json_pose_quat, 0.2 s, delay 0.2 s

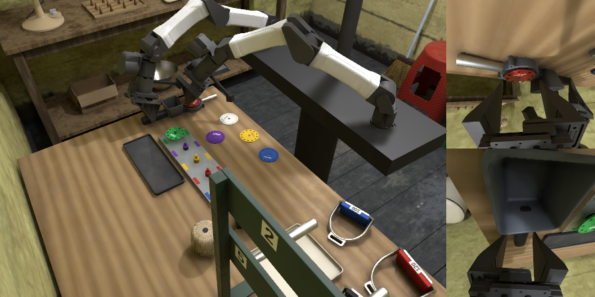R 633 -199 19, 41 21 -89, -2 98 22, 50. L 465 -197 45, 44 -51 -74, 78 62 3, 75. Camera 901 828 823, -35 -64 -68, -87 50 -3
{"right": {"position": [0.633, -0.199, 0.019], "rotation": [0.208, 0.012, 0.972, 0.110], "gripper": 0.050}, "left": {"position": [0.465, -0.197, 0.045], "rotation": [0.332, 0.410, 0.837, -0.144], "gripper": 0.075}}

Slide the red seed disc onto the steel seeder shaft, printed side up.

{"right": {"position": [0.633, -0.199, 0.021], "rotation": [0.209, 0.012, 0.972, 0.110]}, "left": {"position": [0.429, -0.152, 0.101], "rotation": [0.336, 0.409, 0.835, -0.146]}}
